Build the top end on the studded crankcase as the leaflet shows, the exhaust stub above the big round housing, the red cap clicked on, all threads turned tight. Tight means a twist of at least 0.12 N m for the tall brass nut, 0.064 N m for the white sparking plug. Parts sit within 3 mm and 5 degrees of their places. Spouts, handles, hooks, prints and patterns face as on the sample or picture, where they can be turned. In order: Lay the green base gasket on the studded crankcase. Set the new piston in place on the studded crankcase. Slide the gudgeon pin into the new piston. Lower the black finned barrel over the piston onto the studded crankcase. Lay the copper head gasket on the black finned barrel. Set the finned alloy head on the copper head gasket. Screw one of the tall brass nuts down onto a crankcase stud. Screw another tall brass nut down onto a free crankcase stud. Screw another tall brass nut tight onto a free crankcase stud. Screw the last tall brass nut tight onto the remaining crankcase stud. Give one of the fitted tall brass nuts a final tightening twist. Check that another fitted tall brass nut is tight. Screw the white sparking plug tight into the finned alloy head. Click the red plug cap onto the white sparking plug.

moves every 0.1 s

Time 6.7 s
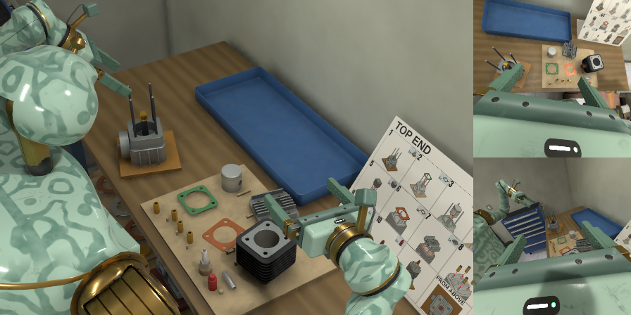C540 R530682445458507590590509542110e525721345 L445688539566573518532494405110e351691537

B503496501
B503496501
B503496501
B502495501
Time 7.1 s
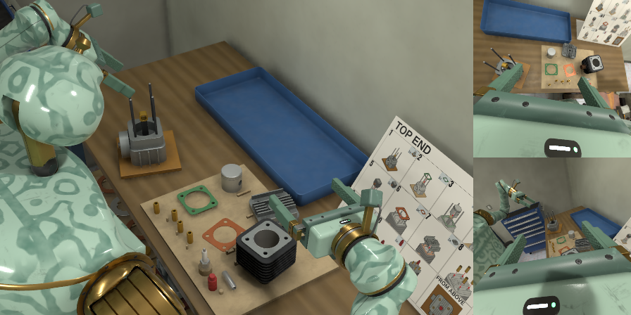C540 R532682445457507590590509542110e527721344 L447688538566573518532494405110e353691536

B500501500
hold
hold
hold
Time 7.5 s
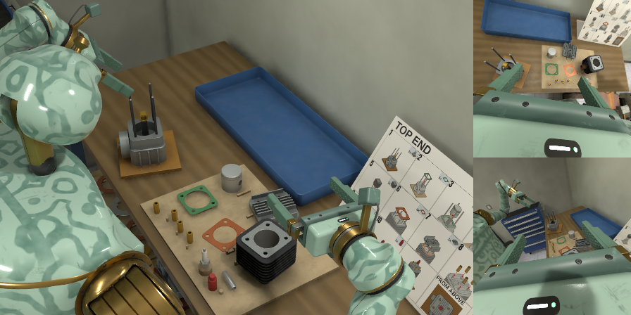C540 R531682445457508590590509542110e527721345 L446688539566573518532494405110e353691536

hold
hold
hold
hold
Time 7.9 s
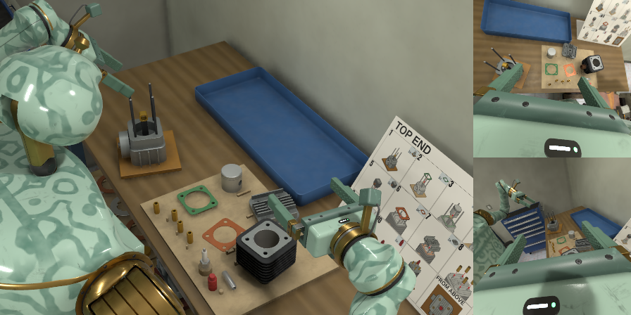C540 R531682445457507590590509542110e527721345 L447688539566573518532494405110e353691537

hold
hold
hold
hold
hold
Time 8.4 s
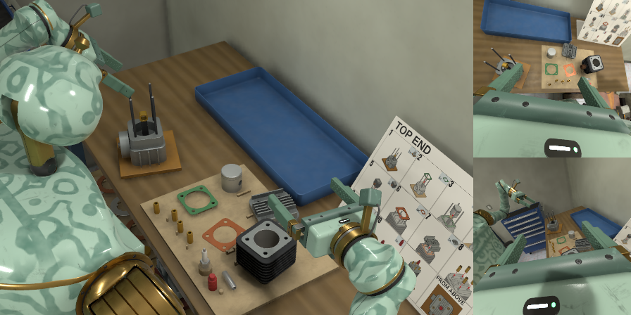C540 R531682445457507590590509542110e527721345 L447688538566573518532494405110e353691537

hold
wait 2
Le505507502
Le511513504
Le514516505
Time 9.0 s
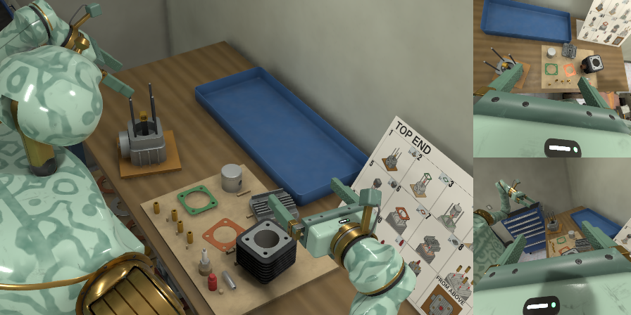C540 R531682445457507590590509542110e527721345 L447688538566573518532494405110e355694537

Le516516505
L500500499e518517505
L503502499500498501479e516510505
L511507501499493503500e509491508
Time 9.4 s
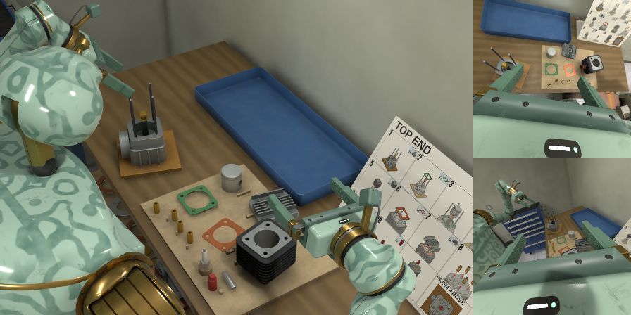C540 R531682445457507590590509542110e527721345 L447688538566573519533495406092e362700539

L518512502497487505500e506472511
L520515502497484506500e513472514
L520518502497482507500e528482516
L523531502495477509500e543495517
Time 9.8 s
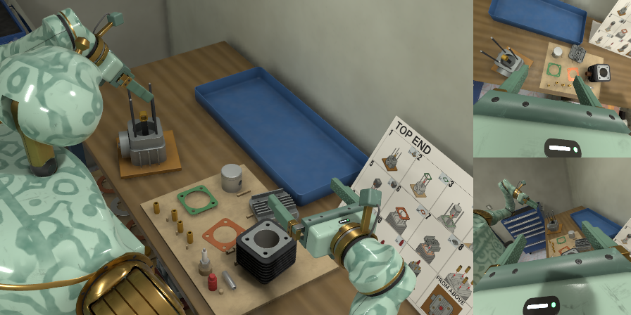C540 R531682445457507590590509542110e527721345 L455695539553580529553495416089e369690545

L525543502492471510500e552503514
L524551501491468510500e552507510
L522555499489467509500e547509505
L520558498488466508500e541512501
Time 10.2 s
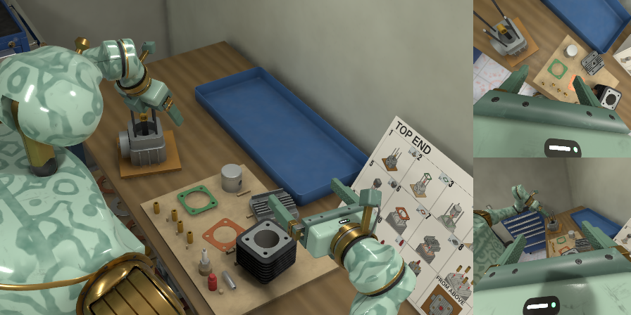C540 R531682445457507590590509542110e527721345 L465715540526590535586496448089e390693549

L518557498487466506500e535516497
L517559497486466505500e530521494
L517559496485467503500e525525491
L517559495485466501500e519529488
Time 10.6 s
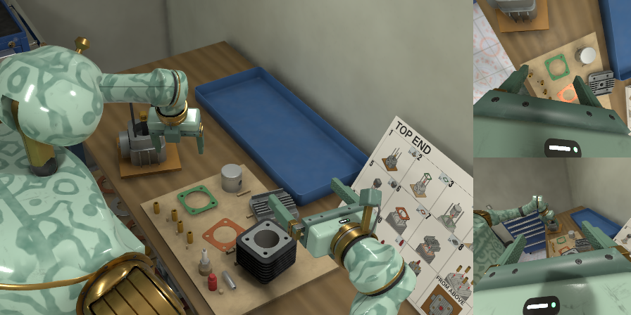C540 R531682445457507590590509542110e527721345 L473740539503597523600498496089e404701547

L517559495485466499500
L516560495485466497500
L515556495486468495500
L509536497491480496500
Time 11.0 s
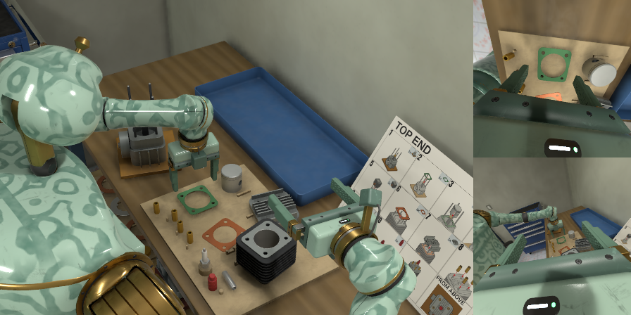C540 R531682445457508590590509542110e527721344 L481764537499600502590500544089e410713540

hold
L500502499
hold
L500502500
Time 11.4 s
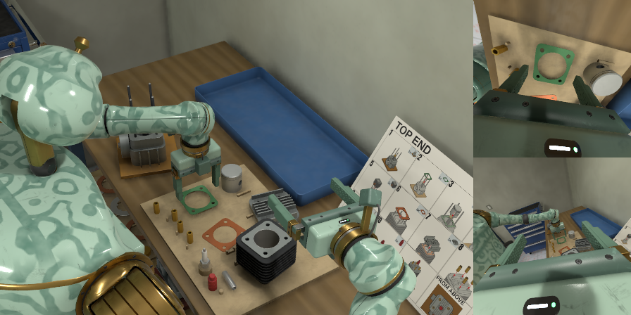C540 R531682445457507590590509542110e527721345 L482767537500600499587500549089e410715539

L498511500500499499500
L497520501
L498520501
L500514500
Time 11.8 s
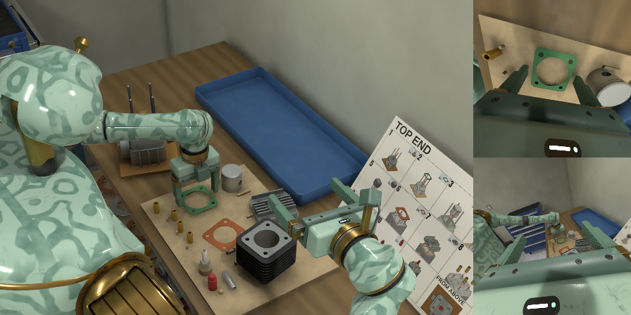C540 R531682445457507590590509542110e527721345 L481774537501600499586500550089e409718538

L500507499
L499502500
hold
L499499500500500500489
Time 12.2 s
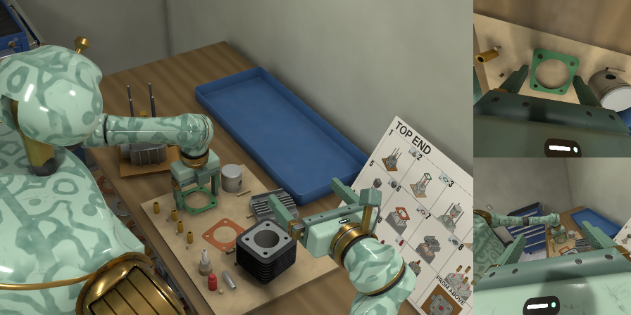C540 R531682445457507590590509542110e527721345 L481776537501600499586500550089e408719537

hold
hold
L500500500
hold
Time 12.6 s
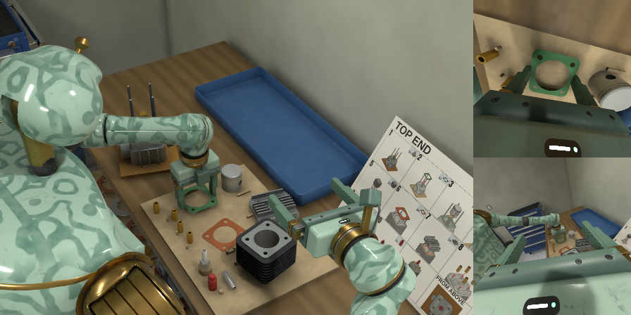C540 R531682445457507590590509542110e527721345 L481775537501600499586500550078e408719537

hold
hold
hold
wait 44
L500497500
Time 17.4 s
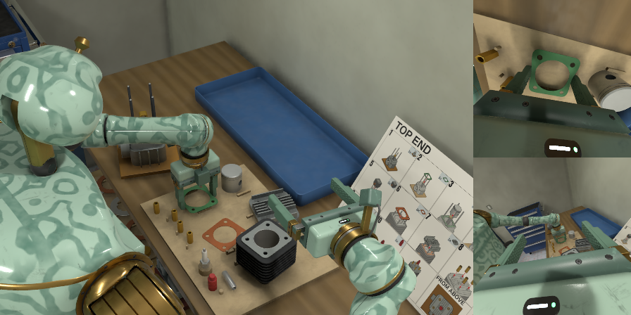C540 R531682445457507590590509542110e527721345 L481776537501600499586500550078e408719537

L500493500
L499486500500501500500
L498479501500502500500
L495467506500503500500
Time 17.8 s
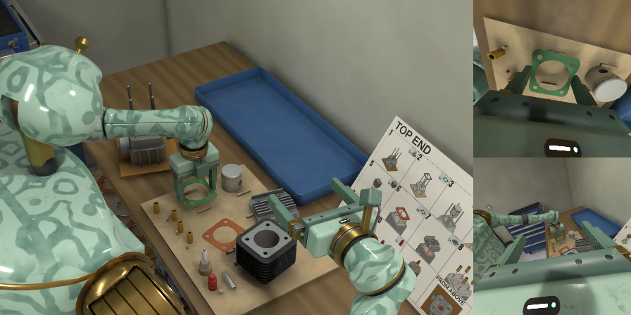C540 R531682445457507590590509542110e527721345 L481769538501600499587500548078e408716539

L491456512500504500500
L488452516500504500500
L486452517500504500500e489475513
L485453519500505500500e488475511
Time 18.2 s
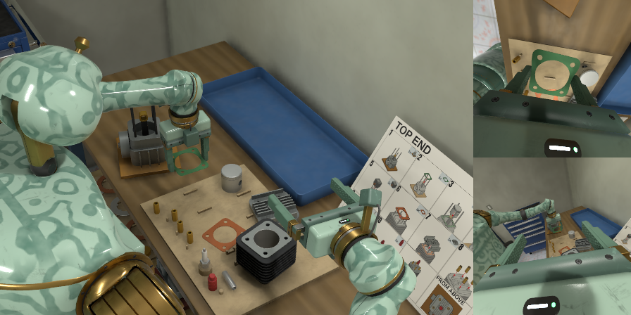C540 R531682445457507590590509542110e527721345 L476751544501600500590499544078e404706545

L483454521500506500500e488474510
L481456524500506500500
L479460526500505501500
L477463529500505501500
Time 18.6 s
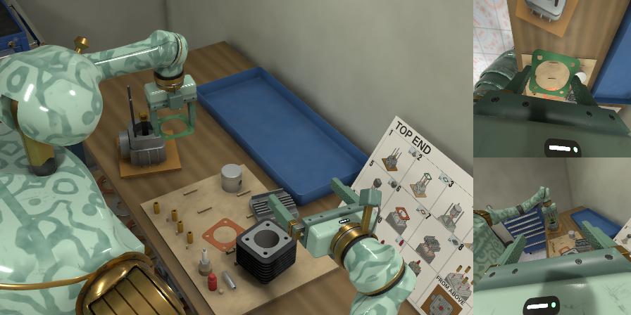C540 R531682445457507590590509542110e526721345 L467731555501600500594499535078e398695549

L475468531499506500500
L472473535500506500500
L471480537500505500500
L470487539500505500500
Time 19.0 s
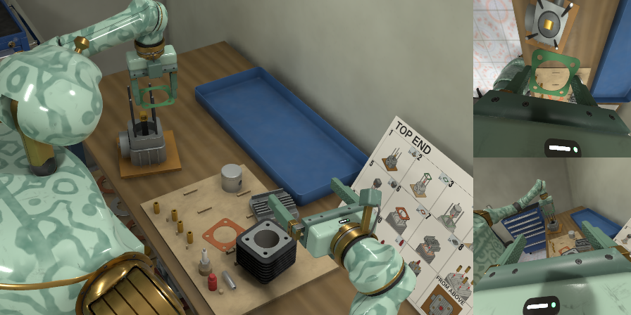C540 R531682445457507590590509542110e526721345 L456720571501600499596499527078e391688550

L469494539500505500500
L472503535501505500500
L478511527501504500500e494510498
L488509515e499509499
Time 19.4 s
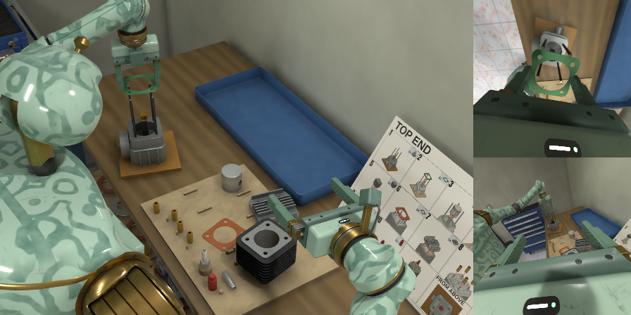C540 R531682445457507590590509542110e526721345 L446722585502600499598499521078e386689549

L496504505
hold
hold
L500505501500500501500
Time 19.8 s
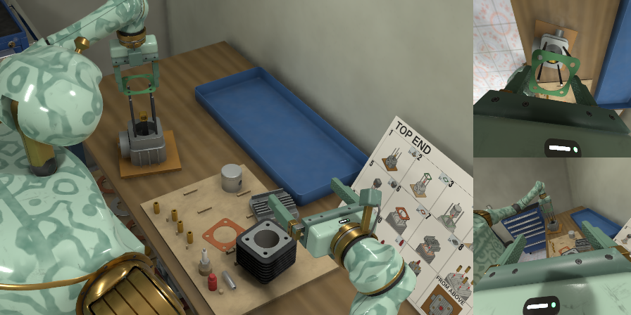C540 R531682445457507590590509542110e527721345 L445722585502600500598498521078e386690549

L501510502501500502500
L501513501
L500512500
L500512499
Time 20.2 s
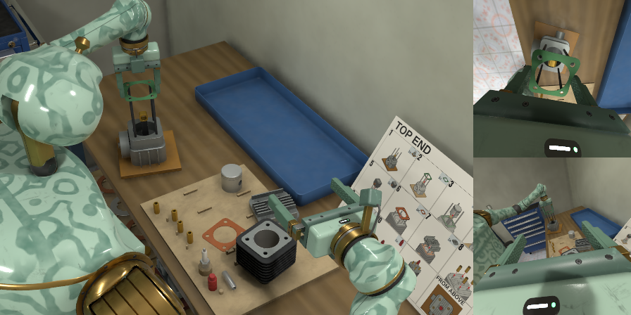C540 R531682445457507590590509542110e527721345 L446728586500600501598500521078e387692549

L500511499
L500507500
L500502500
hold
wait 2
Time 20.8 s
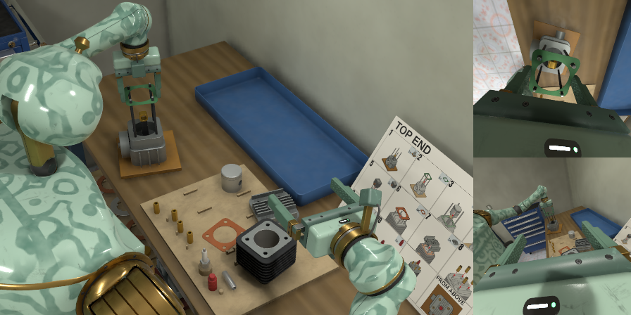C540 R531682445457507590590509542110e527721345 L446731586500600501598500521078e387694548

L500510500
L500520500499500499500
L500526499
L499526499
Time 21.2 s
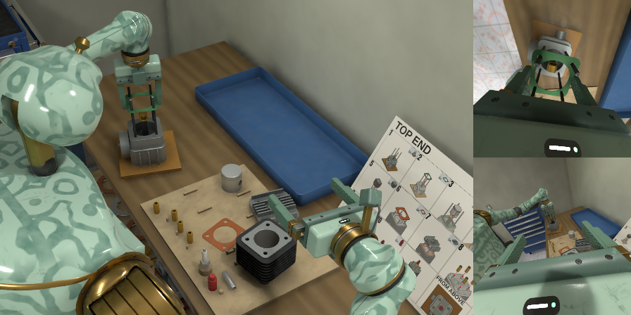C540 R531682445457507590590509542110e527721345 L446738586501600500598499521078e386698547

L500526499
L500527499
L500526500
L500524500
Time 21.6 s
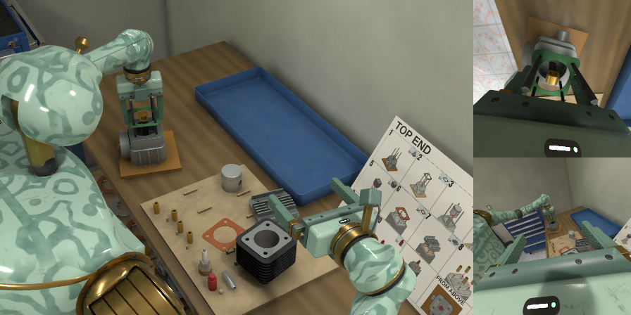C540 R531682445457507590590509542110e527721345 L446748586501600500598499521078e386703546

L500518500
L500512499501500500510
hold
hold
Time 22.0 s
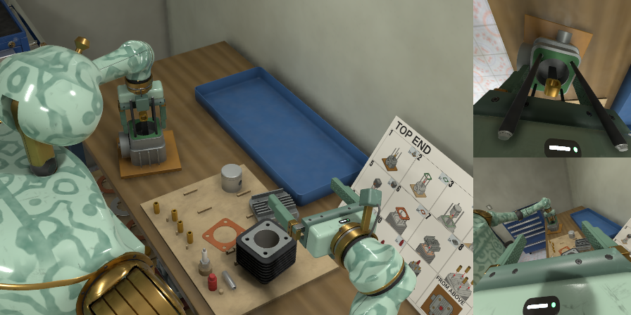C540 R531682445457507590590509542110e527721345 L446755586501600500598499521088e386706545

hold
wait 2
L499500500
L499497500
L500481500
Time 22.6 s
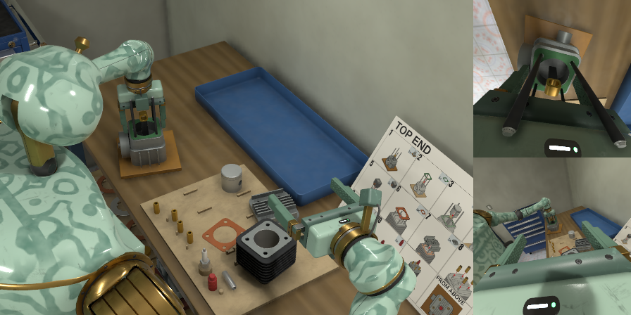C540 R531682445457507590590509542110e527721345 L446754586501600500598499521088e386705545

L501463500500498500500
L500454499
L499452500499498500500
L500452500499497500500
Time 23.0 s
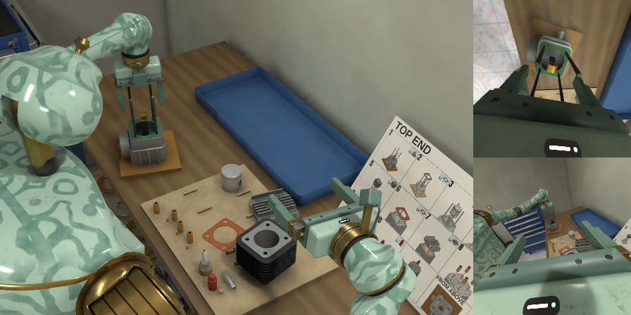C540 R531682445457507590590509542110e527721345 L446735586501600500597499524088e386697548

L502453499500497500500
L513462492500497500500
L526475485500496500500
L538492479500492500500
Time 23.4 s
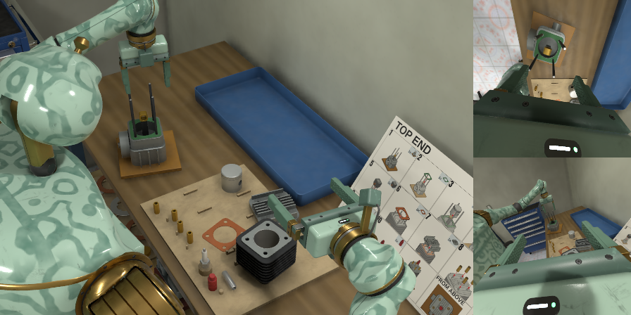C540 R531682445457507590590509542110e527721345 L453721581501600500595499530088e391689550

L544506475500487500500
L544515473500485500500
L543520474500484499500e532513496
L542524475500484499500
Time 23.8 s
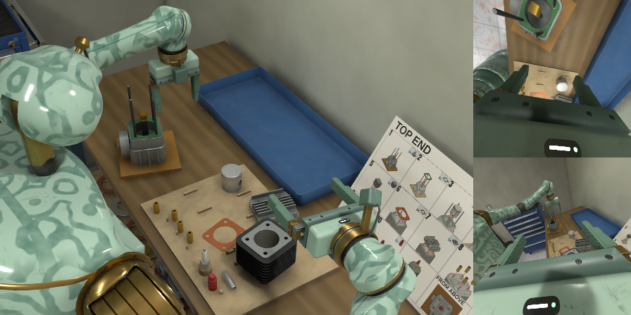C540 R531682445457507590590509542110e527720345 L472728570501600500586499550088e403691549

L541527476500484499483
L539530477500485499500
L538531478500485499500
L536534479500485499500
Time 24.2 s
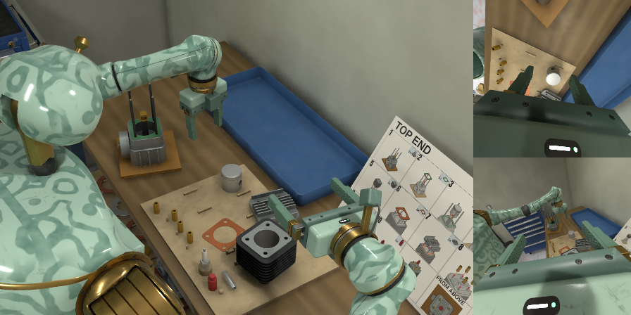C540 R531682445457507590590509542110e526720344 L489741560501600500573499569071e417698545

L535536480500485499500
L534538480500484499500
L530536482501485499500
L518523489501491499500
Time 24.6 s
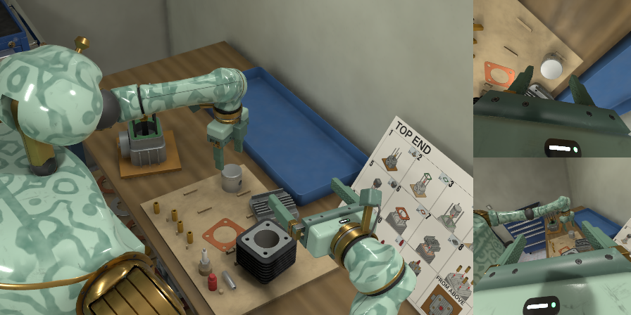C540 R531682445457507590590509542110e526720344 L503756552502600500556499583071e430704537

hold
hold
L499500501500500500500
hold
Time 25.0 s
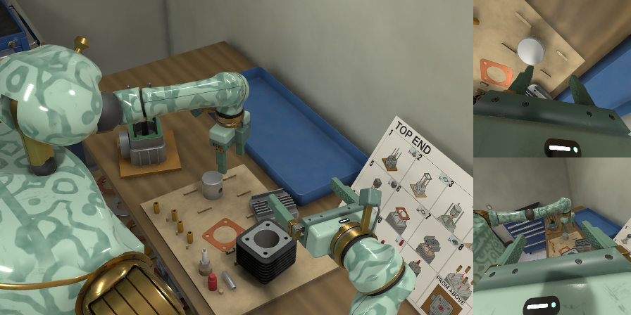C540 R531682445457507590590509542110e526720345 L503757552502600500555498584071e431705536

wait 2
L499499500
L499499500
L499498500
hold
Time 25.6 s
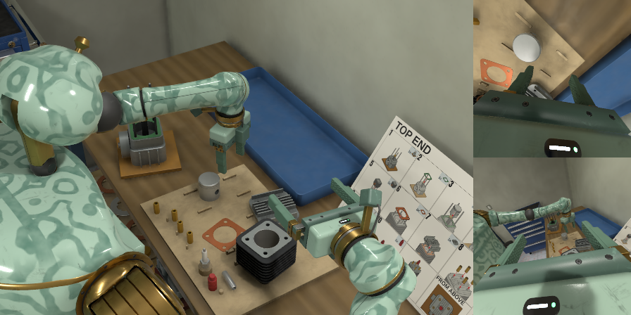C540 R531682445457507590590509542110e526720345 L503757552502600501555498584071e431705536

hold
hold
L486499492
L473499484499500501500
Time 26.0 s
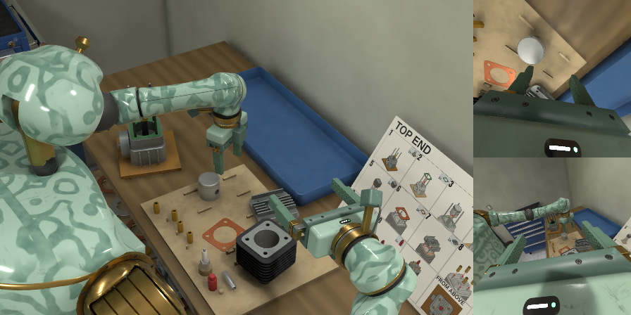C540 R532682445457507590590509542110e526720345 L501757551502600501555498584071e429706537

L466501481498501502500
L469503482
L481502488
L492500495
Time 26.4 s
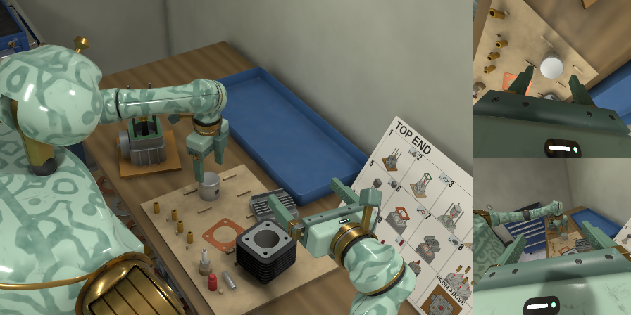C540 R531682445457507590590509542110e526720345 L489757544501600499556500583071e417708541

L498500499
hold
hold
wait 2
L501500500
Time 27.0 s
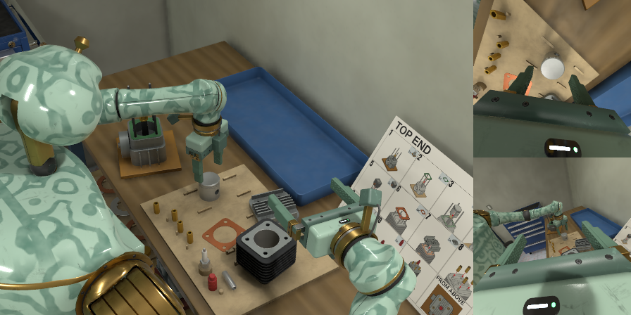C540 R531682445457507590590509542110e526720345 L489757544500600499556501583071e417708541

hold
hold
hold
L499509500
L498518500500501500500
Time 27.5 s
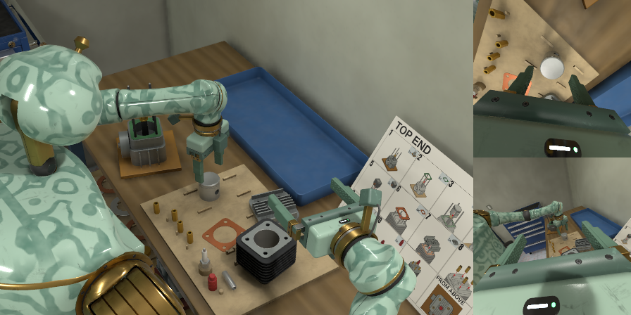C540 R531682445457507590590509542110e526720345 L489759544500600499556501583071e417708541

L499521500
L500519500
L500515499
L500510499
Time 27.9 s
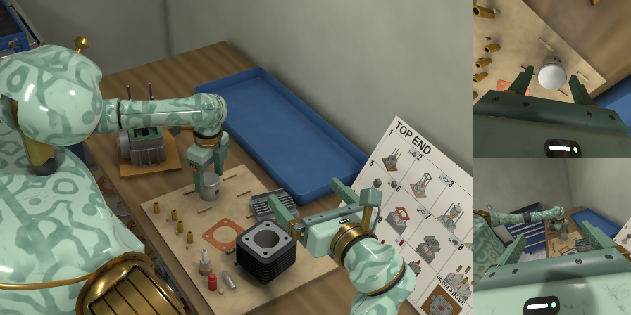C540 R531682445457507590590509542110e526720345 L489767544500600499556501583071e417712539

L499505500
hold
hold
L500500500500500500476
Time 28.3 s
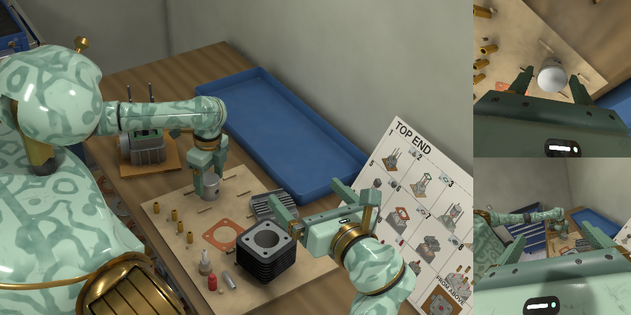C540 R531682445457507590590509542110e526720345 L489769544500600499556501583071e417713539

hold
hold
hold
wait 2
L499487500500502500500
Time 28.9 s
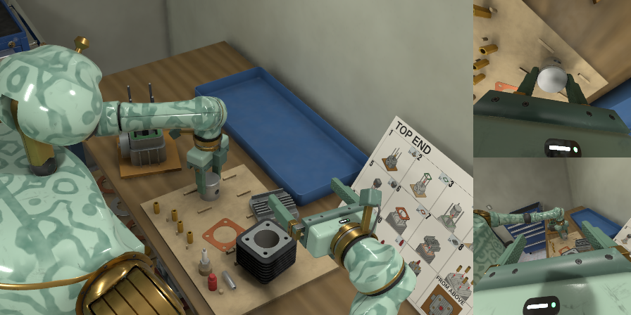C540 R531682445457507590590509542110e526720345 L489769544500600499557501583053e417713538

L498473502500505500500
L492460508500508500500
L485454513500509500500
L481451517500511500500
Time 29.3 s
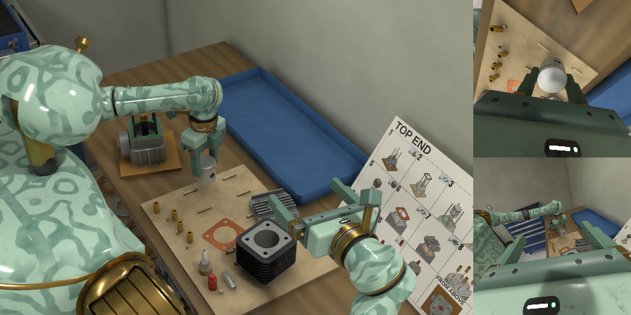C540 R531682445457507590590509542110e526720345 L485754547500600499564501576053e413706543

L480451518500512500500
L479452519500513500500e485477511
L478453520500514500500
L476455522500514500500
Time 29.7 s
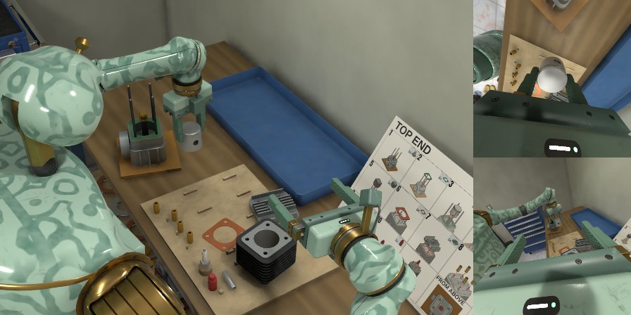C540 R531682445457507590590509542110e527721345 L477735555500600499578500563053e407696548

L474457524500514500500
L472460526500514500500
L470463528500514500500
L468468530501514500500e479478503
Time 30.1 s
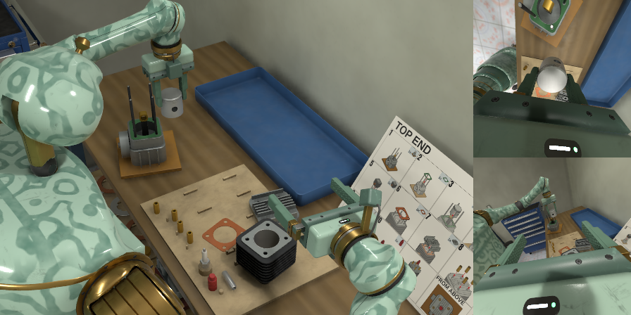C540 R531682445457507590590509542110e527721345 L465718567500600499589500545053e399686550

L465475532501513500500e479479502
L463486534500513500500e479488500
L463499533500513500500
L471514526501510500500
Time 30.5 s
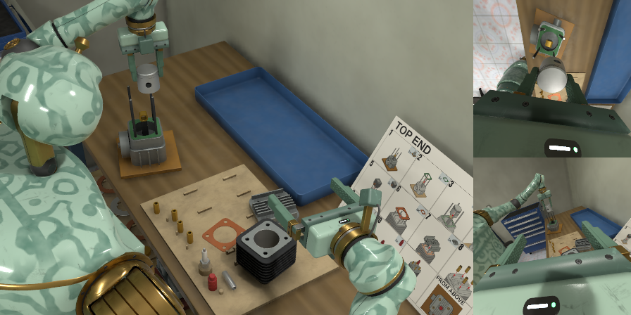C540 R531682445457507590590509542110e527721345 L450712581501600499596500527053e390681551

L482524517501507500500
L492529507
L498530501
L500530499
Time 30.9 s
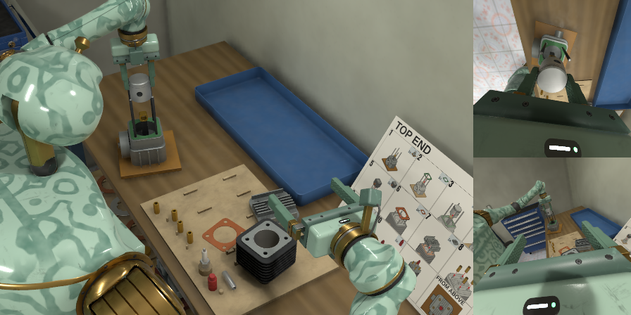C540 R531682445457507590590509542110e527721345 L446724586500600500598500521053e386688550

L500527499
L500517500
L500505500
hold
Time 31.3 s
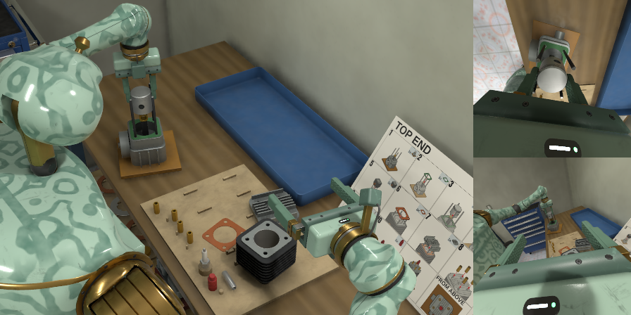C540 R531682445457507590590509542110e527721345 L446732586501600500598499521053e385692549

hold
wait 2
L499501499
L499503499
L499505499
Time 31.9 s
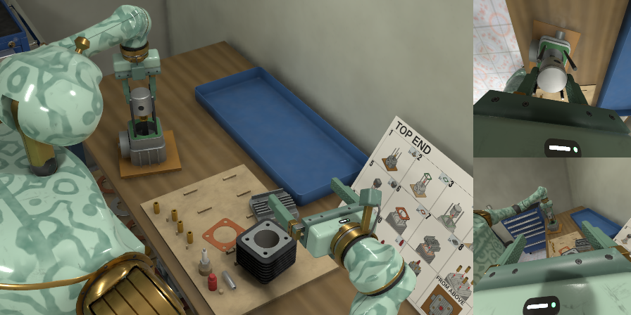C540 R531682445457507590590509542110e527721345 L446733586501600500598499521053e385692549

L500505500
L500504500
L500504499
L500505499
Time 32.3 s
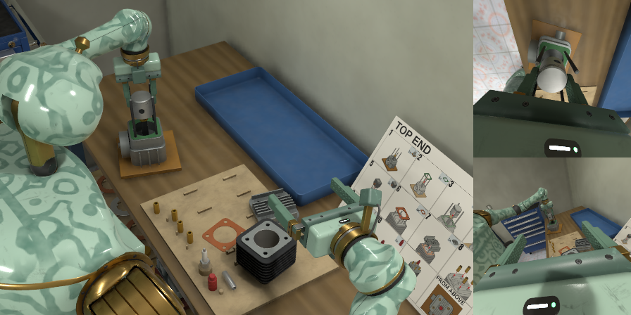C540 R531682445457507590590509542110e527721345 L446735586501600500598499521053e385693548

L500505500
L499504500
L500504499500500500500
L500507500
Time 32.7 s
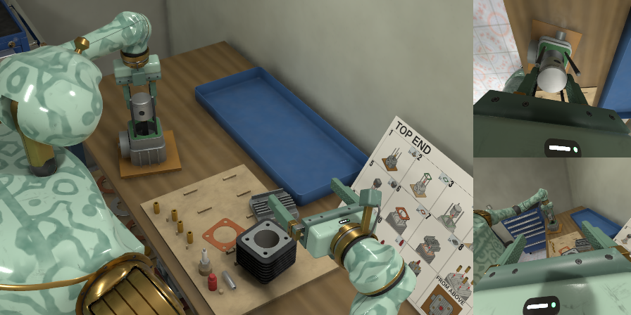C540 R531682445457507590590508542110e527721345 L446736586501600501598499522053e385694548

L500499500500500500500
L500497500500501500500
hold
hold
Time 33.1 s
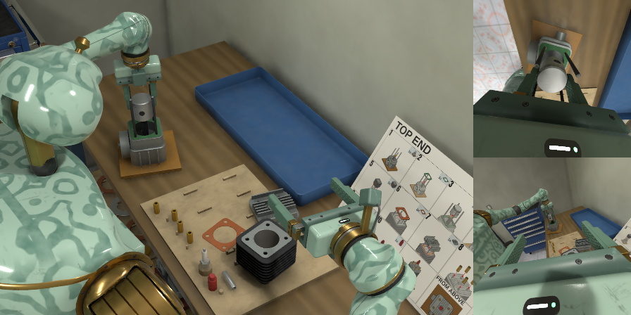C540 R531682445457507590590509542110e527721345 L446737586501600501598499522053e385694548

hold
hold
hold
L500498499499501500500
L501499498
